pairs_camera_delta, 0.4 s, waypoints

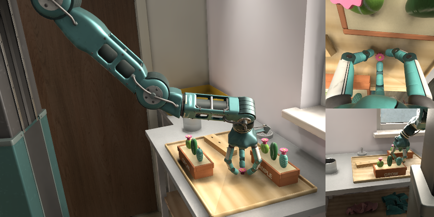R 264 197 1056, 9 94 34, -18 35 -92, 33, tips 0 -24 153, 21 12 153, -22 12 153. Base. Camera 595, -9 -94 -34

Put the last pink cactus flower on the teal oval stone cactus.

position x=+0 y=+1 z=+0 grip=-10 thumb thumb_x=+0 thumb_y=+5 thumb_z=+0 index index_x=-5 index_y=-3 index_z=+0 middle middle_x=+5 middle_y=-3 middle_z=+0 | base forward=+0 left=+0 turn_left=+0.0
